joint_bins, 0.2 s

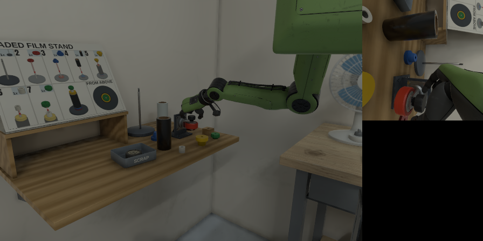R joints 0 31 97 -45 -26, 534 -424 1001, 30 -69 -65, 91 40 0, 35, tips 15 12 124, 15 81 125, 7 43 74, -10 40 66. Torso joints 885. Base. Camera 36 536 1257, 48 -84 -25, -87 -50 0

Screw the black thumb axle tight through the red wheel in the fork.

128 128 128 128 128 88 128 130 128 128 126 128 128 128 128 128 128 128 128 128 128 128
